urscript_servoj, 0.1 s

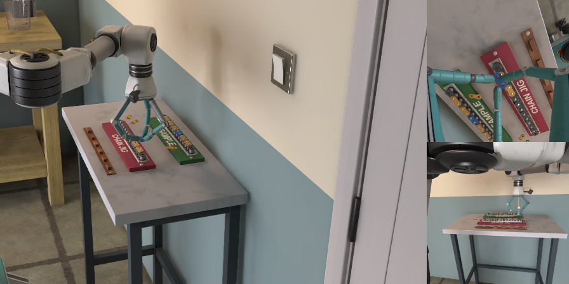R joints 88 68 -86 120 87 -91 -66, 508 -335 46, 0 0 -100, -47 88 -1, 16, tips 0 -14 167, 13 7 168, -14 7 167. Torso joints 343. Base. Camera 13 -1834 756, 39 83 -40, 91 -41 3
servoj([1.5298, 1.1838, -1.5035, 2.0902, 1.5267, -1.5804, -1.1599])
rq_move(231)
set_thumb([0.000, -0.014, 0.167])
set_index([0.013, 0.007, 0.168])
set_middle([-0.014, 0.007, 0.167])
set_torso([0.343])
set_base([0.000, 0.000, 0.0000])

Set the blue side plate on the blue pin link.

servoj([1.5158, 1.0646, -1.5026, 2.1168, 1.5114, -1.5833, -1.0083])
rq_move(252)
set_thumb([0.000, -0.013, 0.167])
set_index([0.010, 0.005, 0.166])
set_middle([-0.011, 0.007, 0.166])
set_base([0.000, 0.000, -0.0001])
